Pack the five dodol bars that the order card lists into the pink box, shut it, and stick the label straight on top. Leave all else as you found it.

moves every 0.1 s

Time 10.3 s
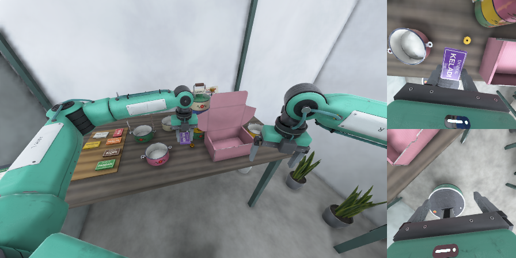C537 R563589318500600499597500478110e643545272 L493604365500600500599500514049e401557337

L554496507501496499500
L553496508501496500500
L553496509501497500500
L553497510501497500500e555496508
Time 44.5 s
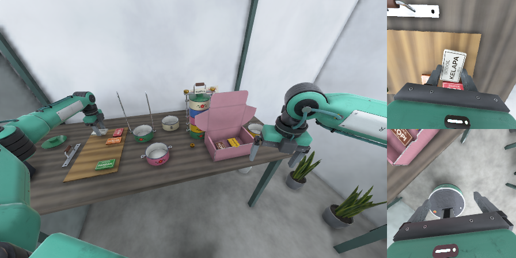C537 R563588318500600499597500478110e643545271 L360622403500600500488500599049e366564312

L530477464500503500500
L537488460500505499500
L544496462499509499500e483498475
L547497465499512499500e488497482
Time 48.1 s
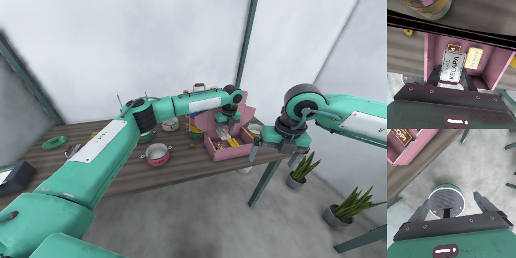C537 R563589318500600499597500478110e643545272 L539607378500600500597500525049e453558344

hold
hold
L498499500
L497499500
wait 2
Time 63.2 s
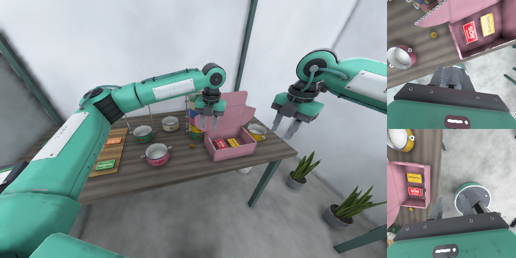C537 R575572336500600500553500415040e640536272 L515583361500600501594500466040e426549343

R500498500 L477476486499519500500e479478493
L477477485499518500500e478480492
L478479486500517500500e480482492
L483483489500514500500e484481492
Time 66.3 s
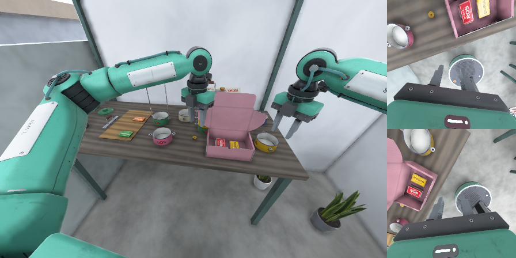C537 R575572337500600500553500415040e639536273 L503572354500600500579500438040e413536338

B500461533
B500470525
B500480516
hold
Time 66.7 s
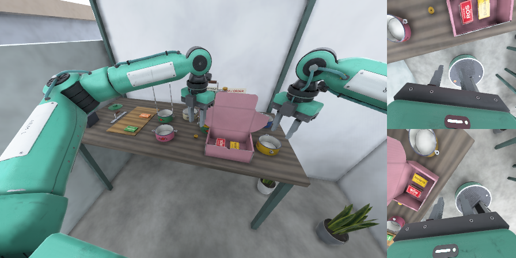C537 R575572337500600500553500415040e639536273 L503572354500600500579500438040e412536338

hold
hold
hold
hold
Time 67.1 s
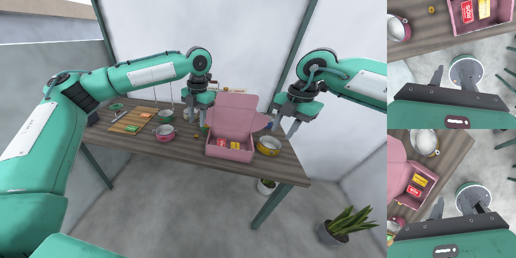C537 R575572336500600500553500415040e640536272 L503572354501600500579499438040e414536337

hold
hold
hold
R501500506500503501500 L501500509501502499500
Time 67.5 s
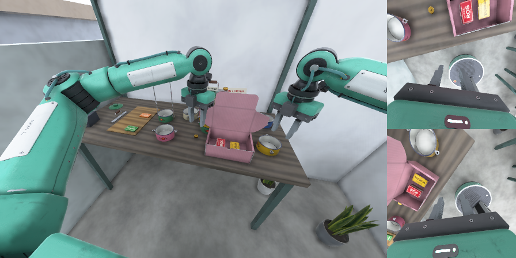C537 R575572336500600500553500415040e640536272 L503572354500600500579500438040e413536337

R504501515500508502500 L504501521502505498500
R508502527499513504500 L507502534504507496500
R510502535499516505500 L509503543505509495500
R510503538500518506500 L509503547506510495500e510507504
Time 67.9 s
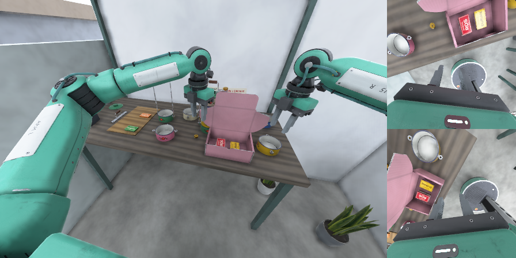C537 R578573347494600499538501407040e638538276 L506573367506600504572499431040e416539339

R511503539500518506500 L509503547506510495500e512506504
R511503539500518505500 L510502546506510495500e515508505
R511504539500519505500 L509501546506510495500e516509505
R511503539500519506500 L509500547506510494500e519506505
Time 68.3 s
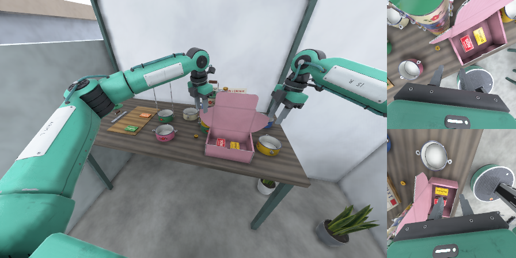C537 R583575364486599501511502401040e632540283 L510574387514599510561500421040e422542341

R511500540500518506500 L509500545506509495500
R511498539500518505500 L508504534504507496500
R510500537500518505500 L506509521503504498500
R507505529500513504500 L503507510
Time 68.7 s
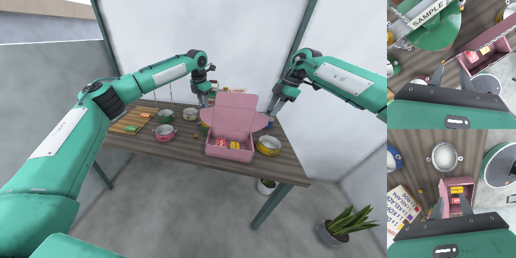C537 R588576381478597504484500401040e624541291 L514576402520597513552501415040e428544342

R503509520500508502500 L500502503501500499500
R500507509
R499502502
L500498498
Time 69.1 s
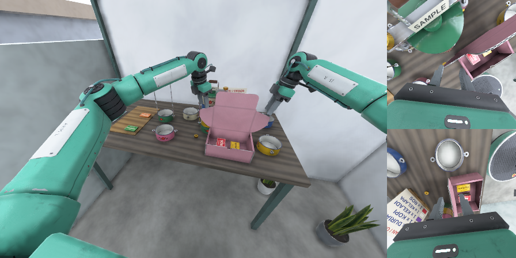C537 R588579387477597505477500403040e620543294 L514577403521597514552501415040e428545342

R500499498501500500500
hold
hold
R499498499
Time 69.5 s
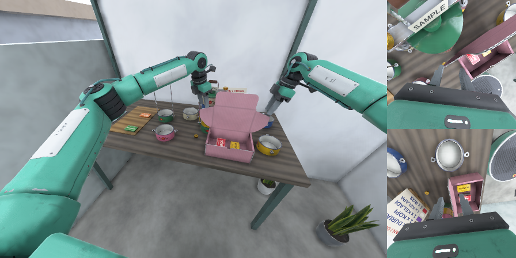C537 R589579387476597506477500403040e621543294 L514577403521597514552501415040e428545342

hold
hold
hold
L500499499
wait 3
R498505501 L502505500
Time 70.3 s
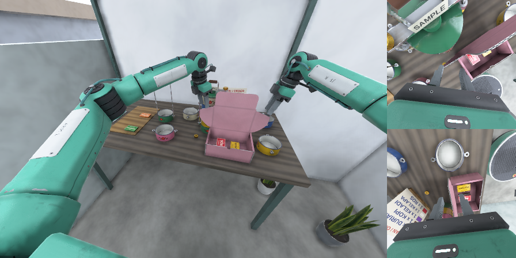C537 R588579387476597506477500403040e621543294 L514577403521597514552501415040e429545342

R496511503 L504512502499500501500
R495518504 L505519503498501501500
R494521502 L506522503
R494520500 L504521502
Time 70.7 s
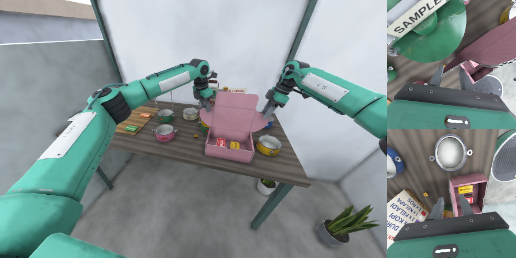C537 R586587389476597506477500403040e620546295 L517586405521597512552500414040e432549343

R496514500500500500500 L503516501e505507501
R498507499 L501508500
L500501499
hold
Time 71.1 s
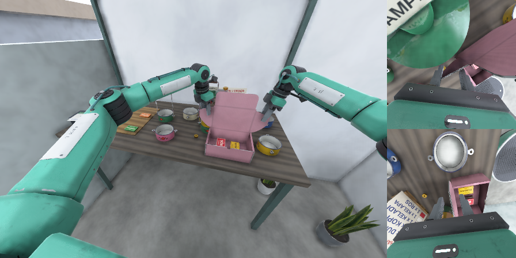C537 R586590389476597506477500403040e620548295 L517589405520597512552500414040e432550343

R499499499500500500460 L499499499500500500485
hold
hold
hold
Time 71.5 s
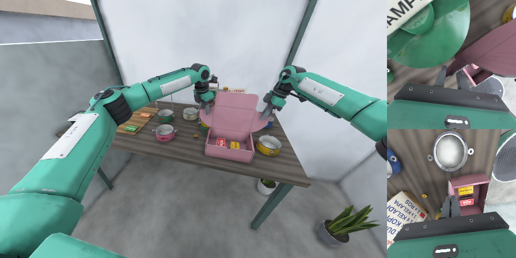C537 R585590389476597505477500403002e620548295 L517589406520597512552500414026e432550343

R500499499500501500500 L500499498
R499499497500505500500e500498500 L499499497
R499499495501509500500e505496496 L499499495
R498499493501514500500 L499499493501500499500
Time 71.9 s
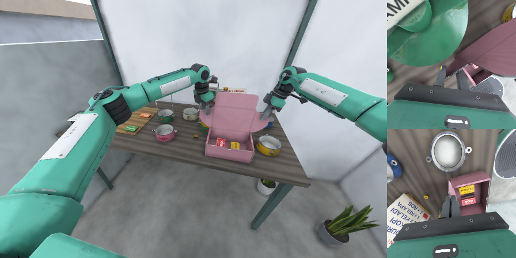C537 R585590388477597508468500405002e622547294 L517589404521597512552500414026e432550343

R497499492501518500500 L499499492
R497499492501519500500 L499499492501500500500
R496499493501519500500 L500499491501500500500
R496499493501520500500 L501499491501500500500
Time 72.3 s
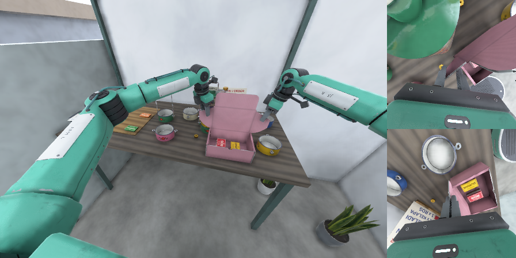C537 R584590385480597516443502418002e627546289 L517589401521597514552501414026e428551343

R495499493501520500500 L501499492
R495499493501519500500 L502499492501500499500
R494499494500519500500 L502499492501499499474
R494499494500519500500 L502500492501498500500
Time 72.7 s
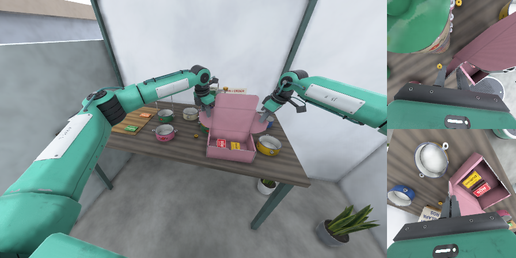C537 R582590383485596522422502437002e630544286 L518589399521596515553502415017e427551343

R494499495501519500500 L503500492501496500500
R494499495501520500500 L502500493501490500500
R495499495501520501500 L501499494500483499500
R495499496501520501500 L502499494500481499500
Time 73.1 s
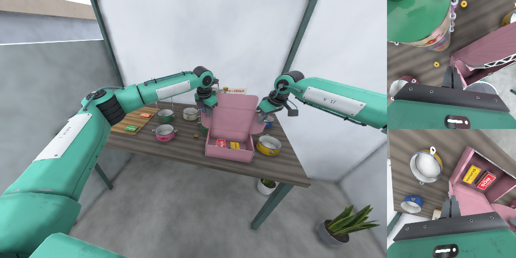C537 R579590381491596526408502462002e630543285 L520589396519596520566502425002e426550343

R495498497501520500500 L503499494500480500500e507494500
R494498497500520500500 L504499494500480499500
R494499497501519501500 L504499495500481499500
R493499497501519501500 L505500495501481499500
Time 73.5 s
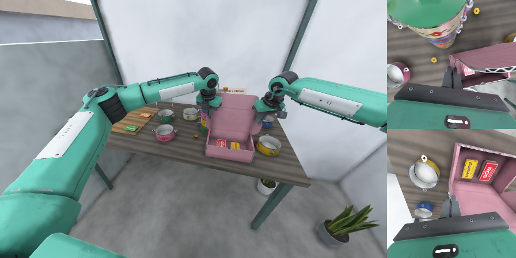C537 R577591380498596529401501489002e629540286 L522590394514596525585501447002e429548343

R493499498502520500500e492492505 L505500495501481499500
R492499498503519500500 L505500494502481499500
R492500497504518500500 L505500493503482498500
R492501495506518500500 L505502492505483497500
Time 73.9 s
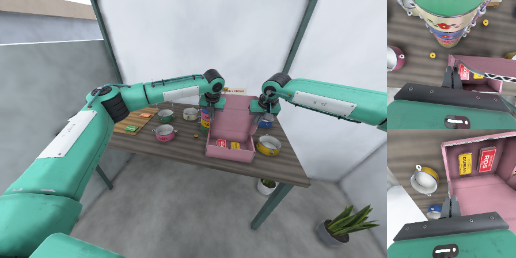C537 R574591379506594532402500518002e627538287 L524590392509594532596500473002e431547343

R492502494509516500500 L504503491508485496500e501498500
R493504491513512499500 L502505489512488496500e495498499
R493506489515508497500 L500508486515493495500e490501499
R494509487517503496500 L498510485517497495500
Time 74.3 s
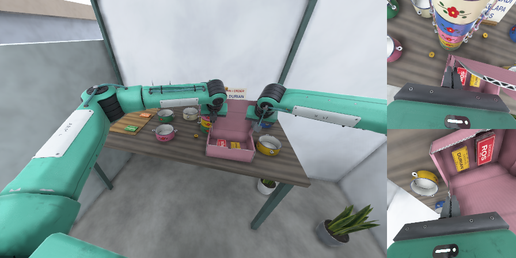C537 R571594376514586549406496534002e629537285 L524593388509586550599497488002e428546343

R495510487517499495500 L497511486518501496500
R497512487517497494500 L497513487518503497500
R497513488517497494500 L497514488518503497500
R497513489517497493500e507513497 L497515489518504498500
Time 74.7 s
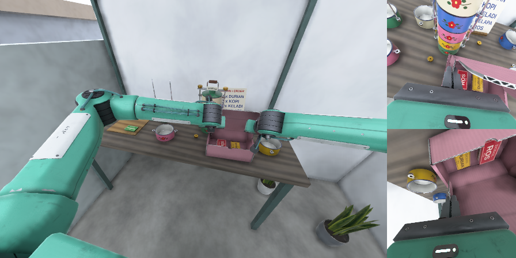C537 R571599371518568571405494530002e635541280 L523598383515568572599495484002e423549342

R498514490516496493500e504513499 L497515490518504498500
R498512492513496493500 L497514491515503499500
R498510494509497495500 L498511493511503499500
R498505496504499497500 L499507495505502500500
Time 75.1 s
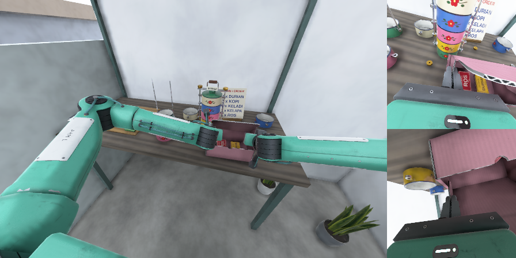C537 R570604368520551584403496525002e637546279 L522602381519551584598497479002e421554342

hold
hold
R499500500
R499500500499499499530
hold
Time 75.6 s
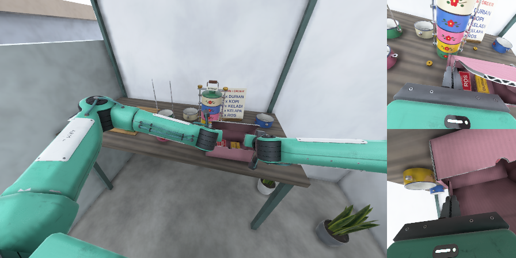C537 R570604368520550584403497525012e637547280 L522602381519550584598497479002e421555343

hold
hold
R499498498
R497494491
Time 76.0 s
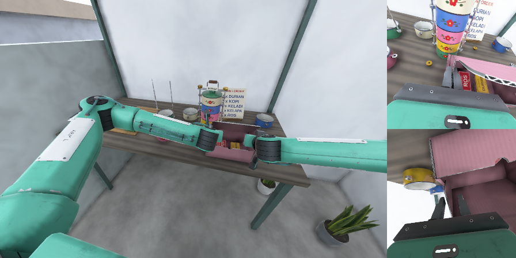C537 R570604368520551584403497524032e637547280 L522603380519550584598498479002e421555343

R495489483499500501500
R494487478498500504500
R494488478496499508500e508493487
R496491483494498512500
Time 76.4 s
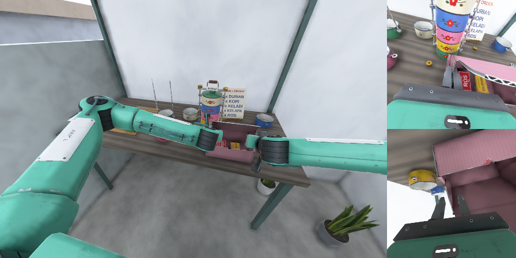C537 R568599360516555582403492524032e640545275 L522603380519550584598498479002e421555343

R497494489493498515500
R499496493492498517500
R501496496491498517500
R502497497492497517500
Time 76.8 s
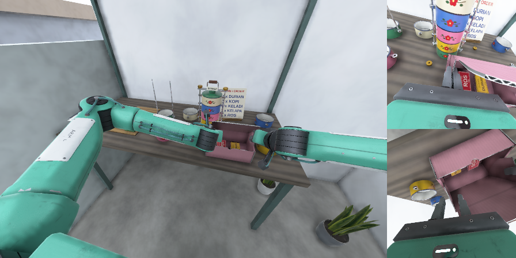C537 R568598357499566575407473523032e646545267 L522603380519550584598497479002e421555343

R502497497492497517500e511502481
R503497498492497517500
R503497499492497517500
R504497499492498517500
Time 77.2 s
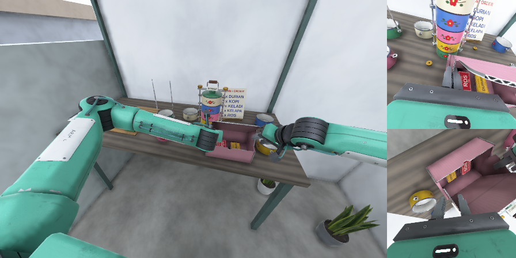C537 R569597356479572566415453524032e651547259 L522603381519550584598498479002e421555343

R504497499492498517500
R503497499492497517500
R503497498492497517500
R502495497492498517500
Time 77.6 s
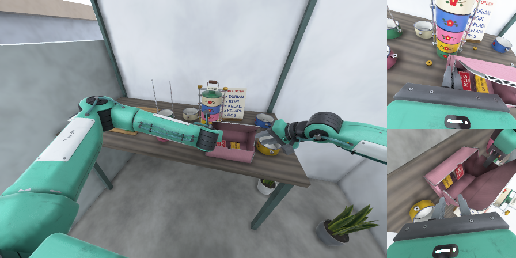C537 R571595356458571556429436528032e653550254 L522603380519550584598497479002e421555343

R503495496491498517500
R502494497491497517500
R502495497492497517500
R503494498492498517500
